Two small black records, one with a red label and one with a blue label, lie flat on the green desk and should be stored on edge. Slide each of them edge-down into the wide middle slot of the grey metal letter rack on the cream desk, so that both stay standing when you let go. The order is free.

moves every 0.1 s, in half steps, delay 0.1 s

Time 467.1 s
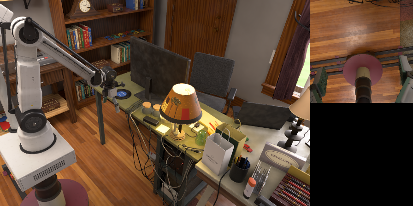C534 R439725566500600501570501429126e363587510

hold
B500499504
B500497514
B500494527
B500491540
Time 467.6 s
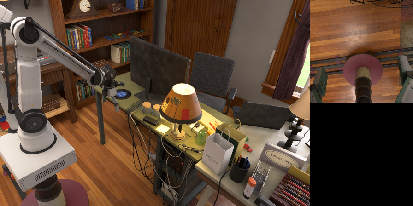C534 R438725568500600501572501431126e363587510

B500489552
B499486561
B498485568
B497484573
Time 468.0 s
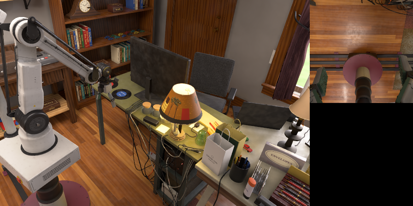C534 R427725580500600501582501443126e363587510

B496484574
B496484573
B495485570
B494487564
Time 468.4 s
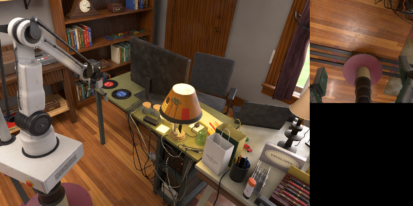C534 R410725591500600500593501463126e363587508

B495489555
B496491545
B496494533
B497497519
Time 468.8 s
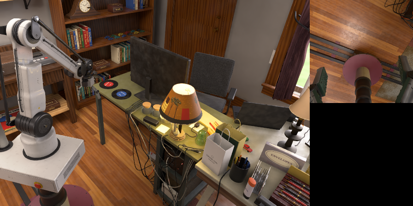C534 R396725595500600500598501478126e363587506

hold
hold
hold
hold
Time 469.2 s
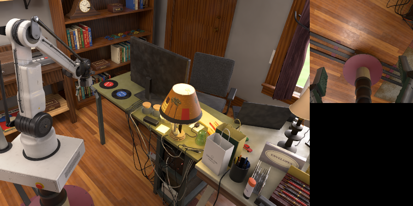C534 R393725595499600501598501480126e362587506

R503504520500496498460
R503508542502492496460
R507516575503484492460
R508520599503478488460
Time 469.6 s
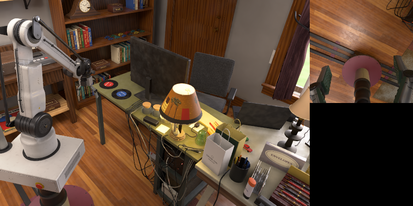C534 R394726599500600501599500483108e363587508

R510524619503474486460
R509526631505472484460
R511528635505472484460
R511528637507472484460
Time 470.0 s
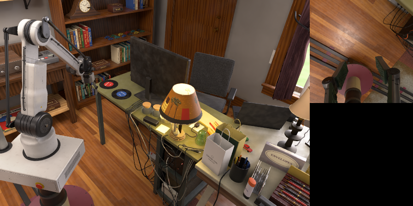C534 R396730618508600503600492497051e365592522

R511528637507472484460
R511528637507472484471
R509528639505470484500
R511530637505470484500
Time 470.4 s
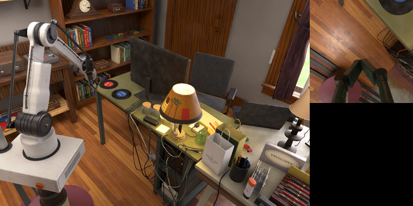C534 R397734641516598508598483513000e367599539

R511530637505470484500
R509528637507472484500
R509528637507472484500
R509528637507472482500
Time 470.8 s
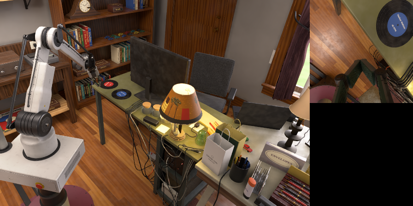C534 R399739663522597514593475528000e367609554

R509528637505470482500
R511528637505470482500
R511528637507470484500
R511528637507472484500
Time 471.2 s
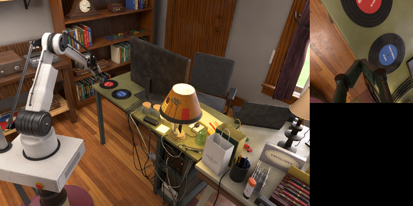C534 R401744686529594520584465542000e367621567

R509528639507472484500
R509530639507472482500
R509530637507472482500
R511532631507472484500
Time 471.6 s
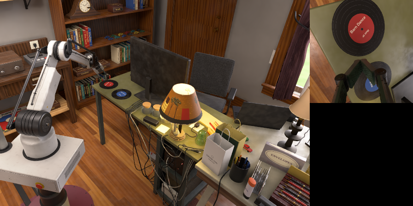C534 R403749709533590528573457553000e367636579

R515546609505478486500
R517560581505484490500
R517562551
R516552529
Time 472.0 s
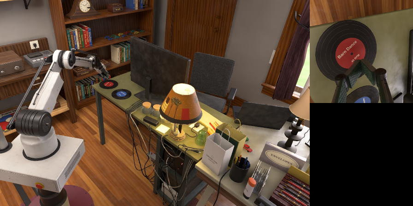C534 R405757726536587534563451560000e367654588

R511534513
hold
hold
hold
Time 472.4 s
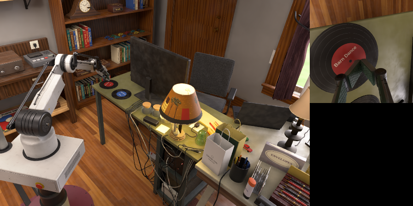C534 R406762728536587535562450561000e368661591

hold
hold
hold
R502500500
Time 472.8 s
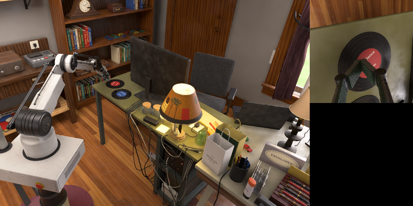C534 R406762728536586535562450561000e369661591

R516504503
R532508506
R554514508
R565516510
R571518511
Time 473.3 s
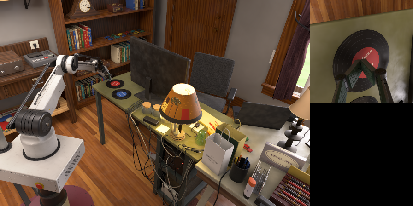C534 R411763729536587535562450560000e371664591

R567520510
R552520507
R534522504
R518522501
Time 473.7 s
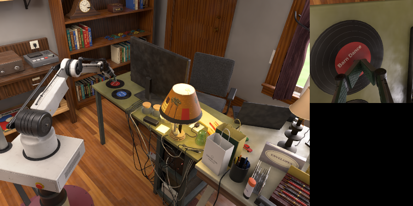C534 R421766731536587535562450561000e376670592

R508524501
hold
hold
hold
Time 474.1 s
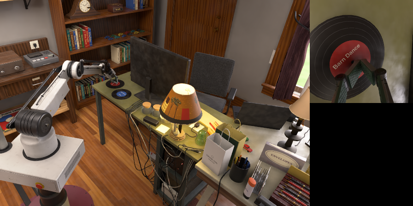C534 R424770731536586535562450560000e377673593

R498502500
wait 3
R500502500
R500504500
hold
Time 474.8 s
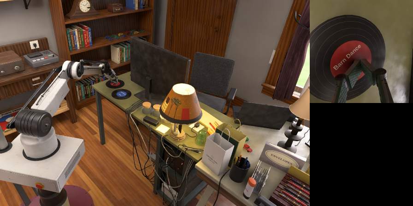C534 R424770731536586535562450560000e377674593

R500504500
hold
hold
R485502487
R466502474
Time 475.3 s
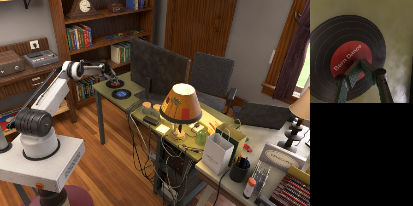C534 R424771731536586535562450560000e377674593

R443502454
R428502441
R418502432
R412502430
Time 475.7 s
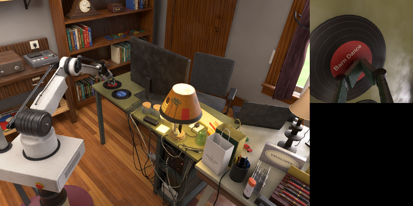C534 R416771725536586536562449560000e374665591

R410502430
R416502432
R428502441
R445502454
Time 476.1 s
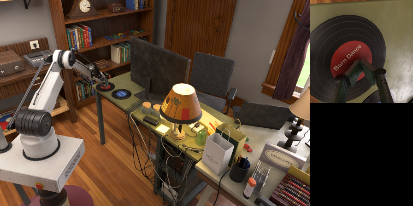C534 R402771714536586536562449560000e367652588

R466502474
hold
hold
hold
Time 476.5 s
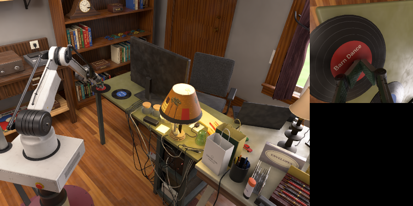C534 R395771708536586535562449560000e363647586

R500502500
hold
R498492500
R496474498
R489460489506500494510
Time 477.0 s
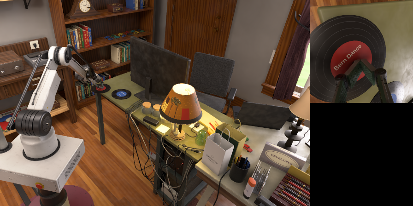C534 R395770708536586535562450560000e363647586

R476456476515500485509
R462466465524500476517
R455480457530500470500
R451490455532500468516
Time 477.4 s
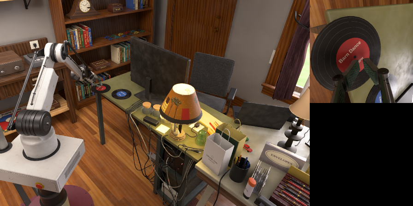C534 R390764704543580542557440556010e360641582

R449494453532500466500
R447494452532500466523
R449494453534500464500
R451498455534500464506
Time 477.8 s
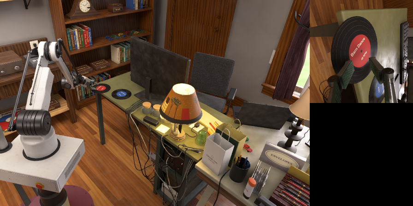C534 R382763696557561555544421543034e352638581

R457506459534500464500
R464514468534500466500
R476526476534500466500
R481534485532500466500
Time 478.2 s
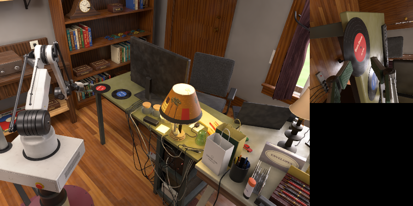C534 R376764690566537565526407526040e343645584

R487540487532500466500
R490540493532500468500
R500538500530500470500
R513530513522500477500
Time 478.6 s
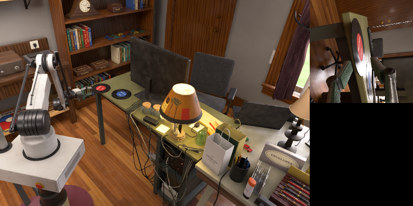C534 R374771688571511570508401508040e338662591

R530518528513500485500
R540508539
R542502539
R532502530
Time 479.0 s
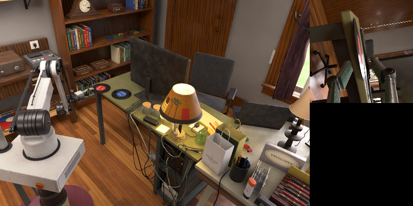C534 R378774692571500570500400500040e340675594

R519500519
hold
hold
hold
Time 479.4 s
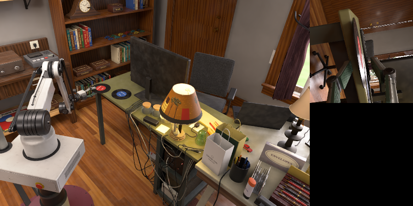C534 R381774696571500570500400500040e343676595

R500500500500500500460
hold
hold
hold
hold
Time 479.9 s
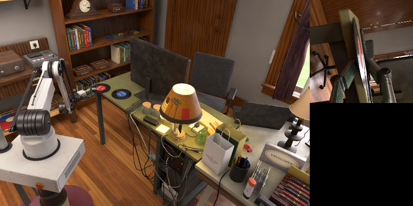C534 R381774695571500570500400500013e343676595

hold
hold
hold
R500496498
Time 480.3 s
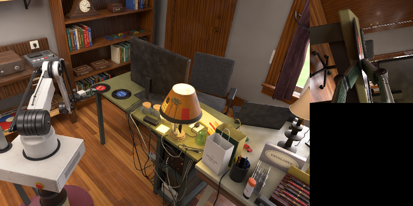C534 R381774695571500570500400500002e343676595

R496480494
R491460487500500502500
R488438475498502504500
R488420463495504508500
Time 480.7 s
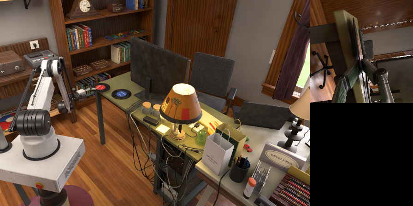C534 R381770694571500570500400500002e343673594

R496404446493508514500
R501394430489512521500
R506394416484514529500
R506400408480514535500
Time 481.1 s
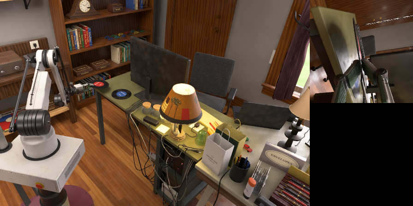C534 R380755685574510567509401505002e341654588

R506412408477514539500
R504424410475514540500
R502434412475512542500
R502442412475512544500
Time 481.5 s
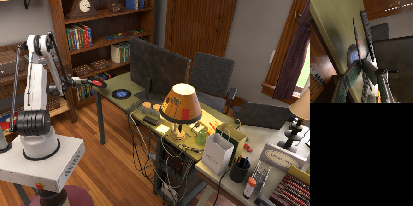C534 R381740671574534558531406516002e343627572

R500448412477510545500
R498450414475510542500
R498452414475510542500
R498450412475510542500
